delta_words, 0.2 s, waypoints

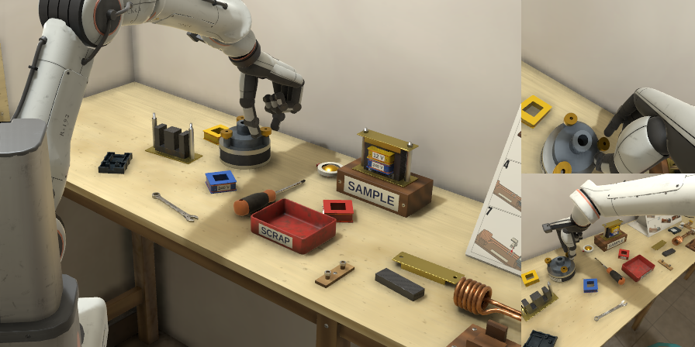R 14 711 1716, -1 100 2, 74 0 67, 18, tips 22 39 177, 22 94 178, 9 62 103, -14 58 92, -31 56 83. Base. Camera 799, 0 43 90, 100 -1 0

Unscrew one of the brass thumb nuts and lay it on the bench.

R up 1 away 1 cw 14 tipright 1t500500500i500499500m500500502r500499501l501499501 B500500500
